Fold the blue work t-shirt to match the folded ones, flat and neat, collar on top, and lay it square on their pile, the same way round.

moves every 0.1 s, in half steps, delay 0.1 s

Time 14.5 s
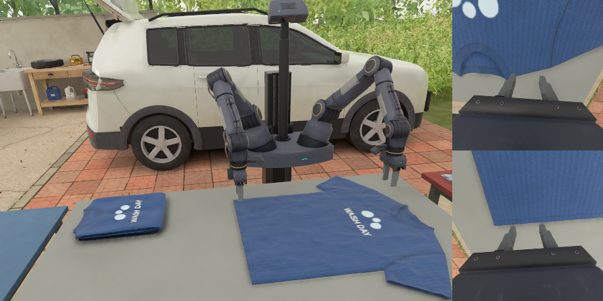C522 R506667534500600500510500400049e490560594 L662667550500600500490500599049e662558610

R500526502 L502526500
R502534502 L502534498
R502538502 L502540498
R502542502 L504540498
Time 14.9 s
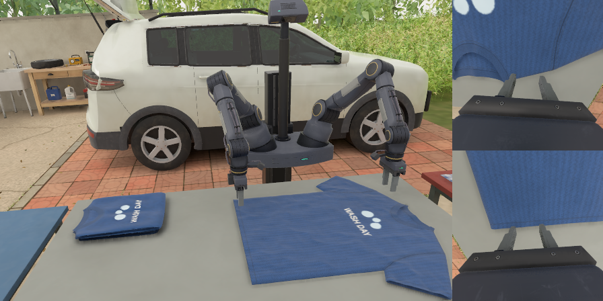C522 R506673534500600500510500400049e490562591 L662673549500600500490500599049e663561607

R500542502 L504542500
R500536502 L504536500
R500530502 L502532500
R502522502 L502522500
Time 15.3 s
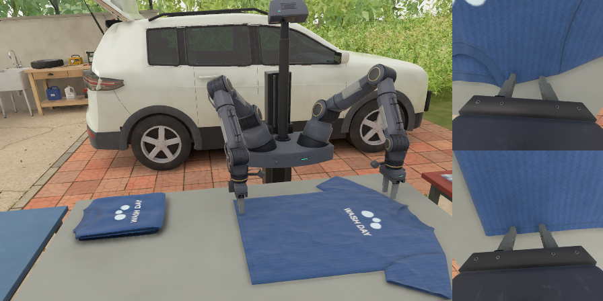C522 R506682534500600500510500400049e490566587 L663682549500600500490500599049e664565603

R502516502 L500514502
L500506502
R500502502
hold
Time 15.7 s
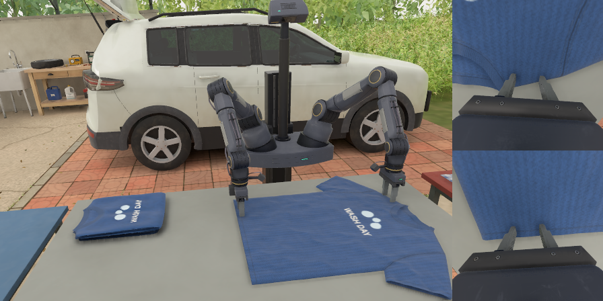C522 R506685534500600500510500400049e490568586 L663685549500600500490500599049e664567602

hold
R500500502 L500502500
R500504502 L500504500
R500506502 L500506502
R500506500 L500506502
hold
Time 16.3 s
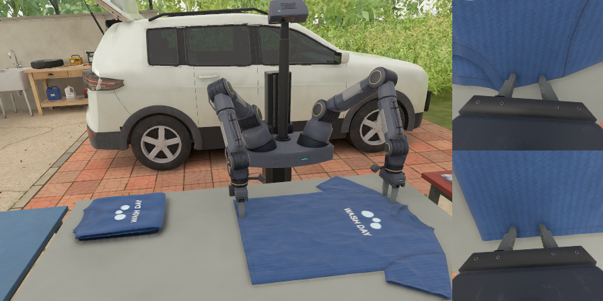C522 R506686534500600500510500400049e490569585 L663686549500600500490500599049e665568601

hold
R500500502
hold
hold
R500504502 L500502502
R500506502 L498504502
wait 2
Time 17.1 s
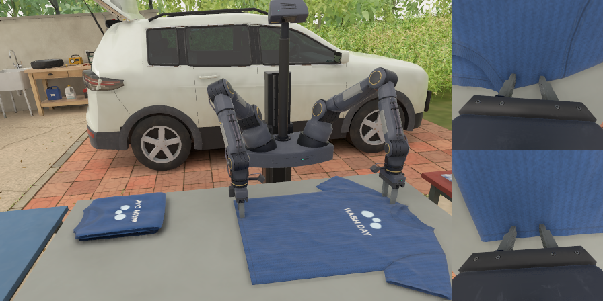C522 R506686534500600500510500400049e490569585 L663686549500600500490500599049e665569601

L500504502
R500506502500500500495 L500504502500500500495
hold
R500504502500500500495 L498504502500500500495
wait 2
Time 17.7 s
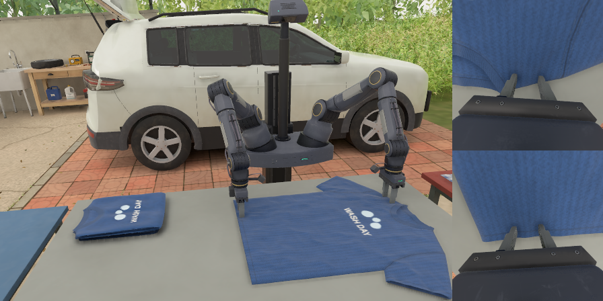C522 R506686534500600500510500400044e490570585 L663686549500600499489501599045e665569601

hold
R500506502500500500494 L500504504502500500494
hold
hold
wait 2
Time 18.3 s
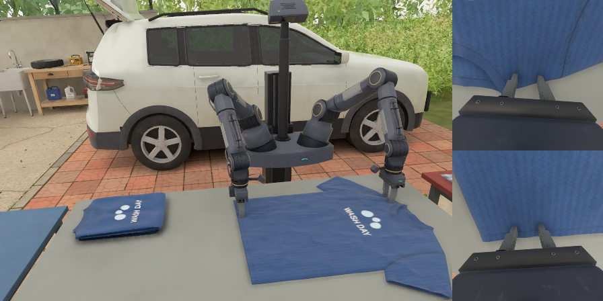C522 R506686534500600500510500400041e490570585 L663686549500600500489500599039e665569601

hold
R500506504500500500495 L500504502500500500495
hold
hold
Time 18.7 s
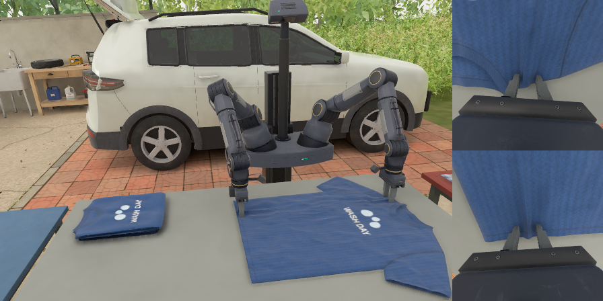C522 R506686534500600500510500400034e490570585 L663686548500600500489500599034e665569601

hold
R500506504500500498495 L500504504500500500495
hold
hold
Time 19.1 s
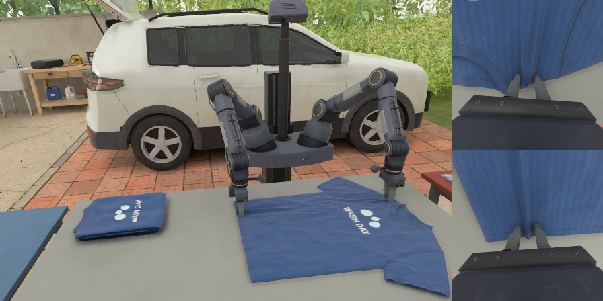C522 R506686534500600500510499400029e490570585 L663686549500600499489501599029e665569601

hold
R500506502502500500494 L500504502502500498495
hold
R500506502500500500500
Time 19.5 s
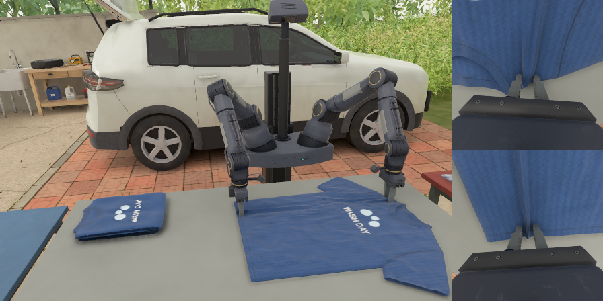C522 R506686534500600500510500400024e490570585 L663686548500600500489500599024e664569601

hold
R500506504500500500495 L500504502500500500494
hold
L500504504
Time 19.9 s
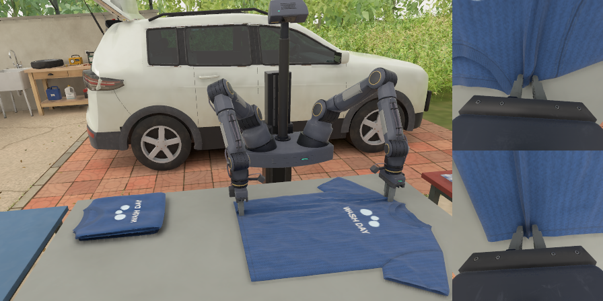C522 R506686534500600500510500400019e490570585 L663686548500600500489500599019e664569600

hold
R500506504500500500494 L500504504500502500495
hold
hold
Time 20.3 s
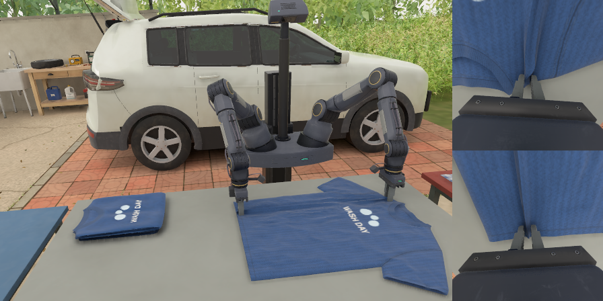C522 R506686534500600500510500400014e490570585 L663686548500600500490500600014e664569601

hold
R500506504500500500495 L500504504500500500495
hold
hold
hold
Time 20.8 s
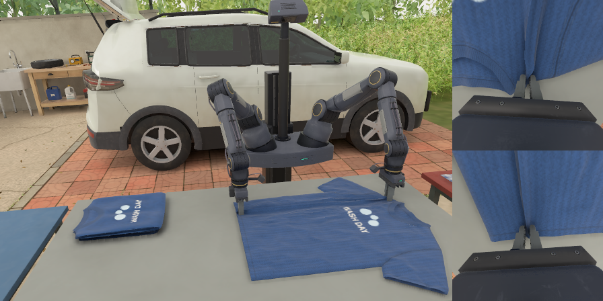C522 R506686534500600499510499400009e490569585 L663686549500600499490501600009e664568601

R500506502502500500497 L500504502502500500497
hold
hold
hold
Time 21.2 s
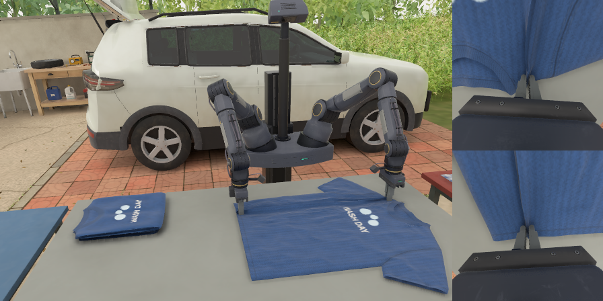C522 R506686534500600500510500400006e490570584 L663686548500600500490500600005e664569601

hold
R500506504500500500490 L500504502500498500490
hold
L500504504500500500500
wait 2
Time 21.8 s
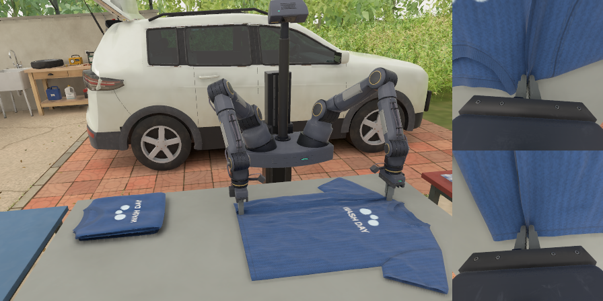C522 R506686534500600500510500400004e490570585 L663686548500600500490500599004e664569601

hold
R498496504 L502496504
R498486504 L502486504
R498470502 L502470502
R498456502 L502454502
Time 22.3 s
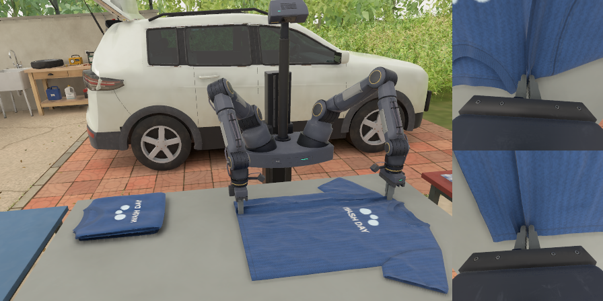C522 R506685534500600500510500400004e490569585 L663684549500600500490500599004e665568601

R496444502 L504444502
R496436502 L504436502
R496430502 L504430502
R498430504 L502430504
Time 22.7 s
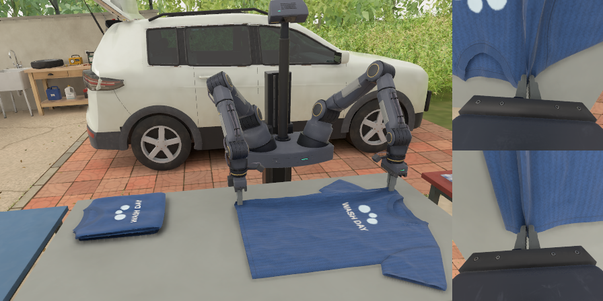C522 R505673534500600500510500400004e490563590 L664673549500600500490500599004e664562607

R500428504 L500430504
R500432504 L500432504
R498432504 L502430504
R498432504 L502430504
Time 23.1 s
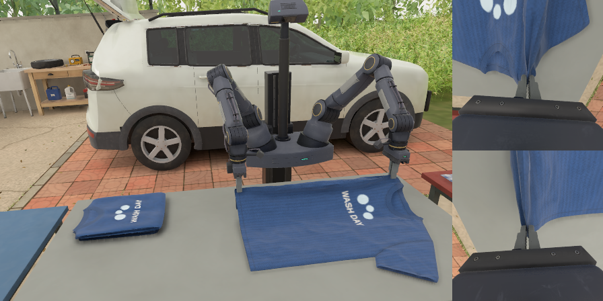C522 R505658534500600500510500400004e490557597 L664658549500600500490500599004e662556613

R499430506 L499430506
R499430506 L499432506
R499430506 L499430506
R499432508 L499432508
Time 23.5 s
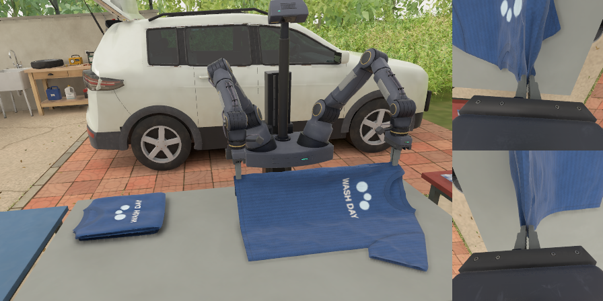C522 R505644535500600500510500400004e490551604 L664644550500600500490500599004e661551620

R499432508 L499432508
R499430508 L501430508
R499432510 L501430508
R497432510 L499432510
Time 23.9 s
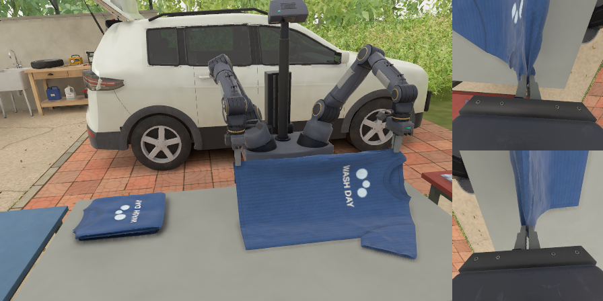C522 R505630536500600500510500400004e491548609 L664630551500600500490500599004e659547625

R497432510498500500500 L499432510
R499432510 L499434510498500500500
R499432512496500500500 L499434512496500500500
R499432514496500500500 L499432514494500499500
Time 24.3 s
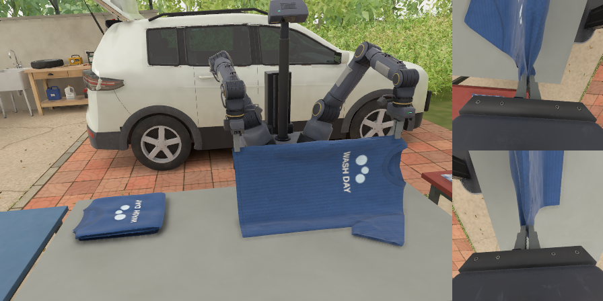C522 R505616538500600499510499401004e492545615 L664616553500600499490501599004e658544630

R498430516494500499500 L498430516494500499500
R498430518494500499500 L498430518494500497500
R496430520494500499500 L498430522494500497500
R496430524494500499500 L500428524494500499500
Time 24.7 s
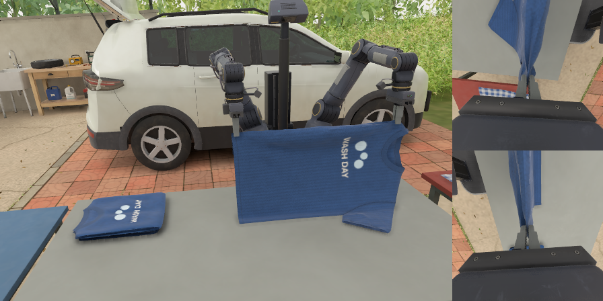C522 R505602541501600495510495401004e493542621 L663602556501600495490505599004e656541636

R498430526494500499500 L498430526494500499500
R497428528494500499500 L497428528494500499500
R497434530494500499500 L497432530494500499500
R497434532494500499500 L499434530494500499500
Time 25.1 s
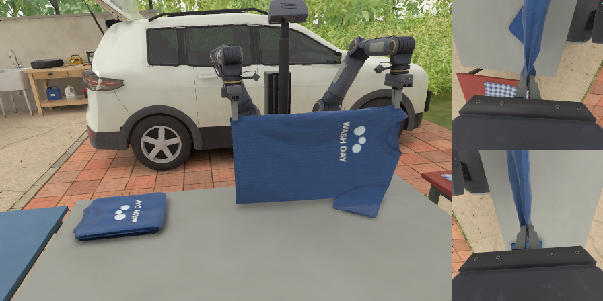C522 R504587546502600491510491401004e493540628 L663587561501600490490510599004e654539643

R497438534494500499500 L497438532494500499500
R495440534494500499500 L497440534494500499500
R495444536494500499500 L497444536494500499500
R497446536494500501500 L496448538494500499500
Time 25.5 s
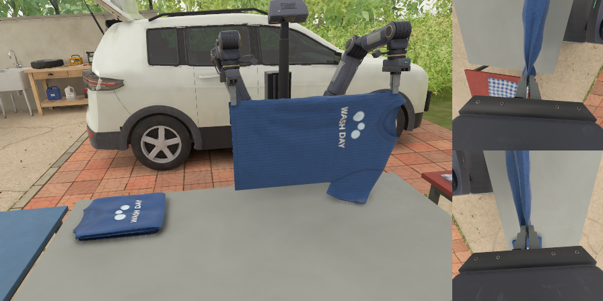C522 R503575553502599486510486401004e494538635 L662575568501599486490514599004e653538650

R496450538494500501500 L496450538494500499500
R496454540494500499500 L496454540494500499500
R496460544494500499500 L496460544494500499500
R495462550494500499500 L495460550494500499500
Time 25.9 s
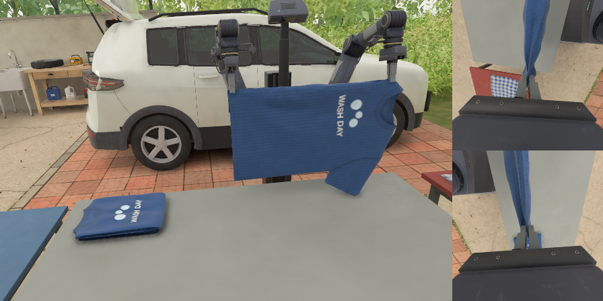C522 R503565560502598482510482402004e494537642 L661565575502598482490518598004e652537657

R495464556492500499500 L495462556494500499500
R492464560492500499500 L494466560492500499500
R492468564494500499500 L494470564494500499500
R494472566494500499500 L494470564494500499500
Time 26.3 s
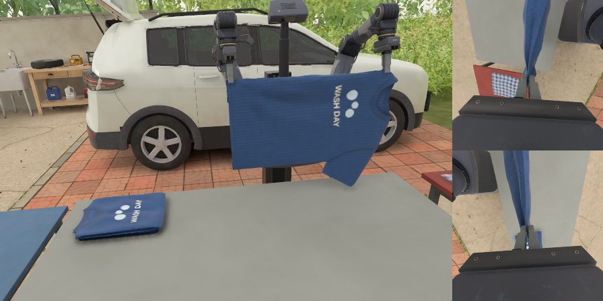C522 R501558572503597477510477403004e494537653 L660558586502597477490523597004e651537667

R494476560494500499500 L494476560494500499500
R493482550496500500500 L497482552
R494486538 L498486538496500500500
R498490526498500500500 L498490526
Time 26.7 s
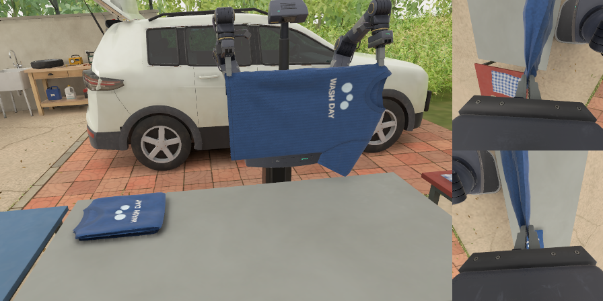C522 R500553583503596473510473404004e495539663 L659553598502596474490527596004e649539677

R499496514 L499496514
L499498506
hold
hold
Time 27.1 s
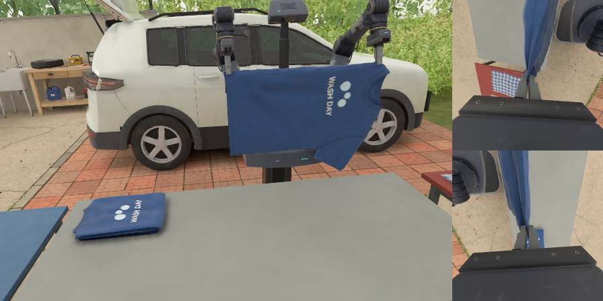C522 R500552586503596473510473404004e495539667 L659552601502596473490527596004e648540680

hold
R500498502
hold
hold
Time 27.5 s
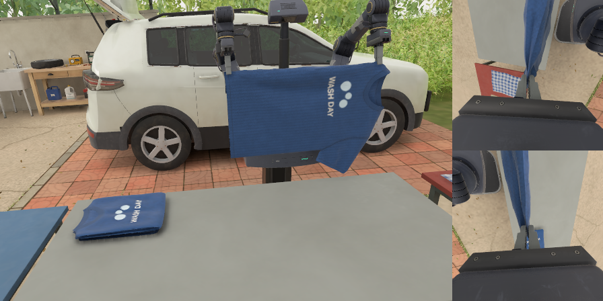C522 R500552586503596473510473404004e495539666 L659552600502596473490527596004e648540680

hold
hold
hold
hold
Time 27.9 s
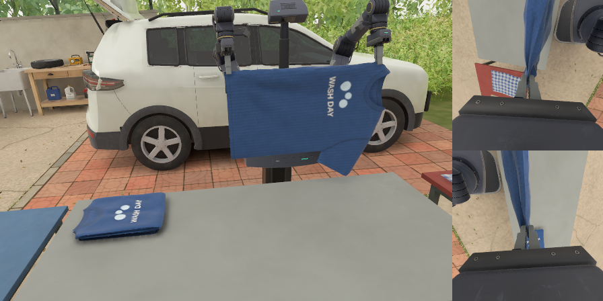C522 R500552586503596473510473404004e495539666 L659552600502596473490527596004e648540680

hold
hold
hold
hold
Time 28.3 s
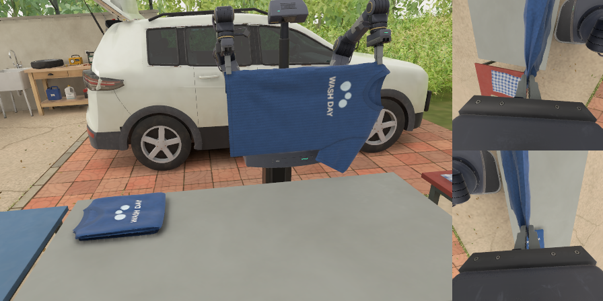C522 R500552586503596473510473404004e495539666 L659552600502596473490527596004e648540680

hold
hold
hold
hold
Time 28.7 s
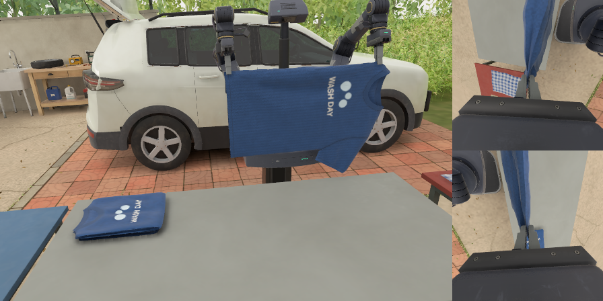C522 R500552586503596473510473404004e495539666 L659552600502596473490527596004e648540680

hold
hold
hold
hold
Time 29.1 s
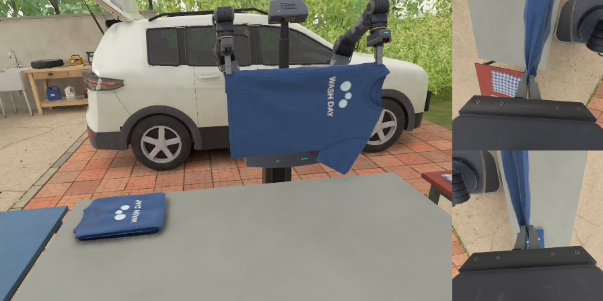C522 R500552586503596473510473404004e495539666 L659552600502596473490527596004e648540680

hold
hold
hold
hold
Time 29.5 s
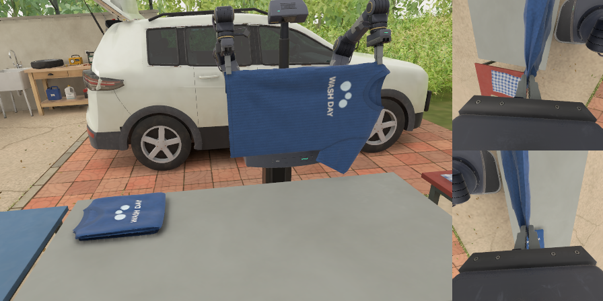C522 R500552586503596473510473404004e495539666 L659552600502596473490527596004e648540680

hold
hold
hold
R499500506 L499500506
R499500512 L499500512
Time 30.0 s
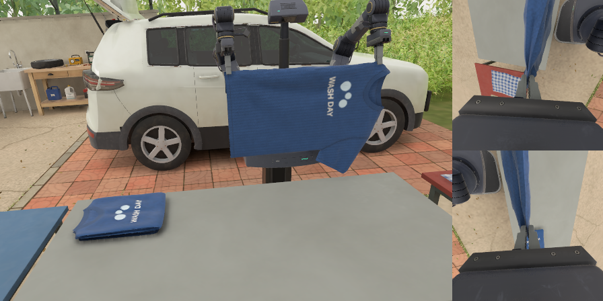C522 R500552586503596473510473404004e495539666 L659552600502596473490527596004e648540680

R496498518 L498498518
R496498522 L498498522
R497500528 L497500528
R497502530 L497502530
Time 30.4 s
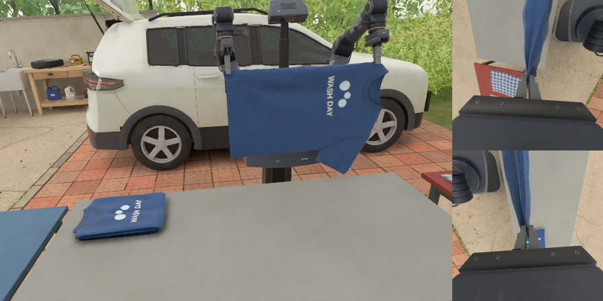C522 R500553589503596473510473404004e496540669 L658552604502596473490527596004e647540683

R497504532 L497504532
R495504530 L497504530
R496504526 L499504526
R498506524 L500506524
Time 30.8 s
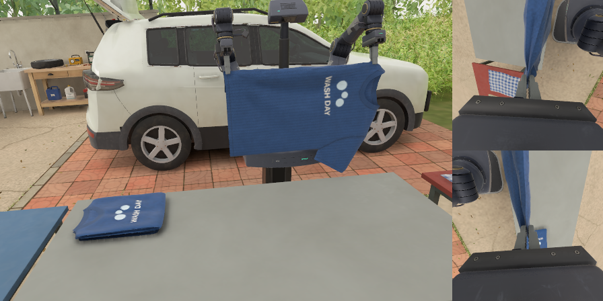C522 R499553596503596473510473404004e496541675 L658553610502596473490528596004e646542688

R498508522 L498508522
R498510520 L498510520
R496516518502500500500 L498516518502500498500
R498524516504500500500e510506521 L498524518504500498500
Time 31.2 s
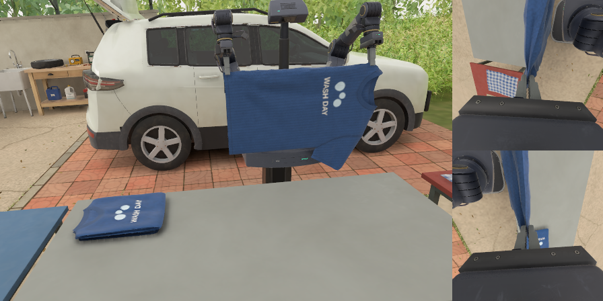C522 R499555600503596473510473404004e497543679 L657555615502596473490527596004e645544693

R498534516504500500500 L498534516504500500500
R498540516504500500500 L501540514504500500500
R499546514504500500500 L499546512504500500500
R497546508504500500500 L499546510504500500500
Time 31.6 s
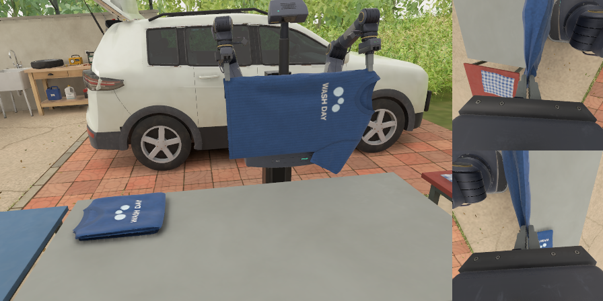C522 R498563603503597476510476403004e498545684 L657563618502597476491524597004e644546697

R498546504504500502500 L499546506504500500500
R500546502504500502500 L500546502504500500500
R500546500504500500500 L500546500506500501500
R500546500506500501500 L502546500506500501500
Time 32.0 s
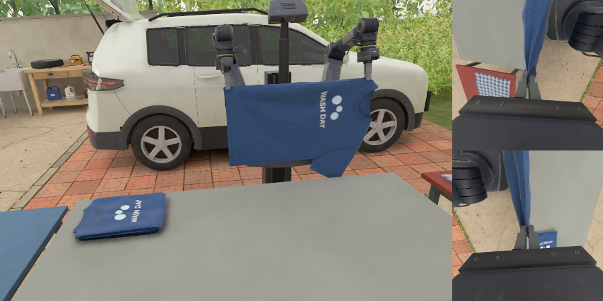C522 R498573604502598479510479403004e498547688 L657573619502598479490521597004e643548701

R500548500506500501500 L500548498504500500500
R500548498504500500500 L500548498504500500500
R498544498504500500500 L500544498504500500500
R498538496 L500538498504500500500
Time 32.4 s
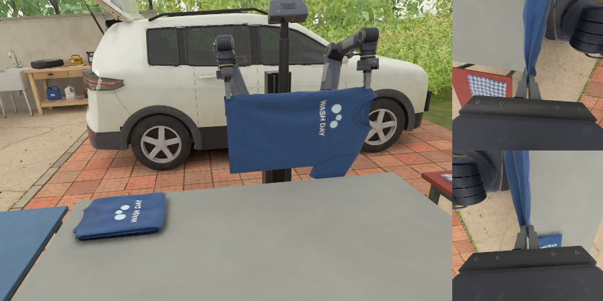C522 R498583604502598483510482402004e498547689 L657583619501598483490517598004e643549702

R500528498502500500500 L500528498
R500520498 L500520498
R500510498 L500510498
hold
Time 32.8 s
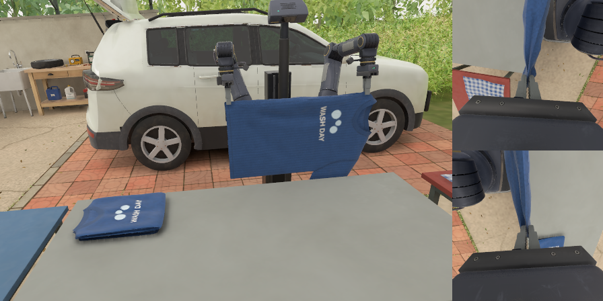C522 R498589604502599484510484402004e498548689 L657589618501599484490516598004e643549703

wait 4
R498500498 L502498498
hold
hold
L500500500
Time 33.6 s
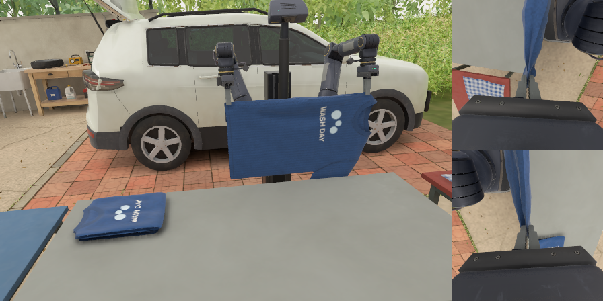C522 R498589603502599484510484402004e498548689 L657589618501599484490516598004e643549702

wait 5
R501506494502500500500 L501506494502500498500
R501512488 L501514486
R502522478 L502522478502500500500
R503530472 L505528472
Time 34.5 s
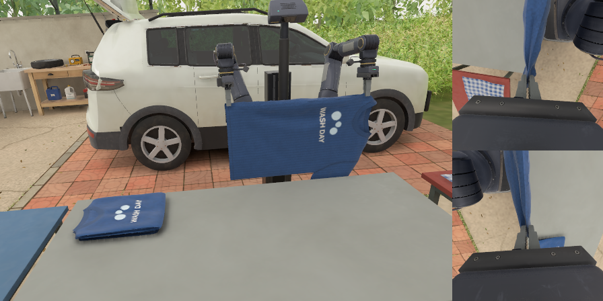C522 R498590602502599485510485402004e498547688 L657590617502599485490515598004e644548701

R503538466502500502500 L503538466502500500500
R504542460504500502500 L504544460
R504546456504500500500 L504546456504500500500
R504548454 L506546454
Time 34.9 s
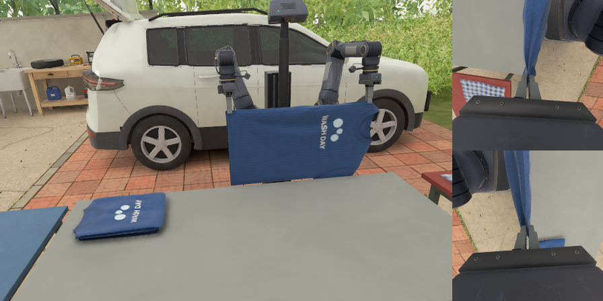C522 R499598596501599487510486401004e497544681 L658598610501599486490514599004e645545695

R502546454502500500500 L506546454502500500500
R502546454 L504546456502500500500
R504544456502502500500 L504544456
R504544456502500500500 L506544456502500498500
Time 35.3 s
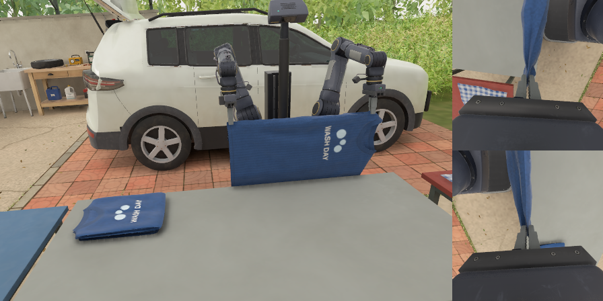C522 R500608586502599489510489401004e495540670 L659607601501599489490511599004e648541684

R504544456504500500500 L506544454502500498500
R504542454 L504542454502498500500
R504542454 L504542454502498500500
R504542454 L504542454
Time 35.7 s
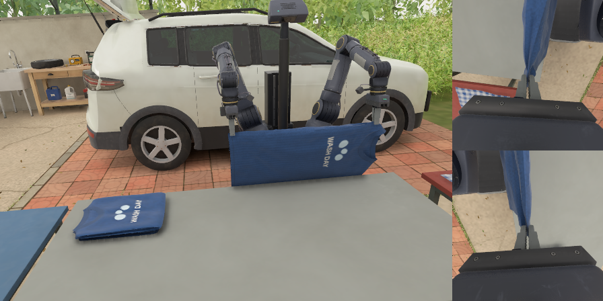C522 R501617577502600491510491401004e494538657 L660617591501600491490509599004e650538672

R502540454 L504540454
R502540454 L504540454498500500500
R505542452 L505542452
R505542452498500502500 L507542452
